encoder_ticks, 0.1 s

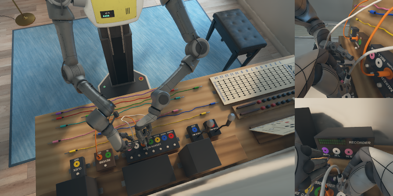R joints 26 13 -20 87 32 -55 42, 717 -73 144, 1 63 -77, 100 -3 -1, 1, tips 16 38 134, 17 62 136, 7 48 67, -12 46 60. L joints 48 31 -74 84 2 -19 3, 731 -11 166, 77 -5 -64, -2 99 -11, 2, tips 17 -39 134, 17 -64 135, 7 -49 67, -11 -46 60. Torso joints 854. Base. Camera 947 -97 1074, -44 16 -88, 28 96 4
2347,2195,1816,3038,2413,1422,2523,1,16,38,134,17,62,136,7,48,67,-12,46,60,2595,2406,1209,3005,2073,1833,2079,2,17,-39,134,17,-64,135,7,-49,67,-11,-46,60,854,0,0,2048

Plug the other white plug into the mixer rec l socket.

2347,2196,1816,3039,2415,1421,2523,0,18,57,127,21,44,129,7,48,68,-12,46,60,2595,2406,1209,3005,2073,1832,2080,0,17,-45,132,18,-58,133,7,-49,68,-11,-45,61,854,0,0,2048
